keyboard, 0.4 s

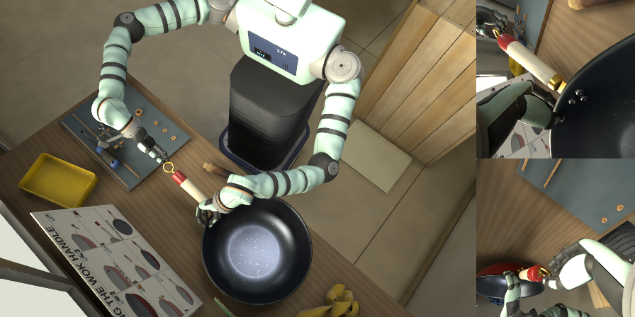R -168 914 431, 69 12 -72, 25 89 39, 15, tips 13 25 104, 18 53 105, 4 53 106. L -26 987 262, -2 84 -54, 86 -26 -44, 0, tips 13 -34 103, 18 -43 105, 3 -43 103. Base. Camera 1070, 6 90 44, 100 -6 0

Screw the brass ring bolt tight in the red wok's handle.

R> d13 f6 s11 x14 thumb 0 6 0 index 0 -6 0 middle 0 -8 -1
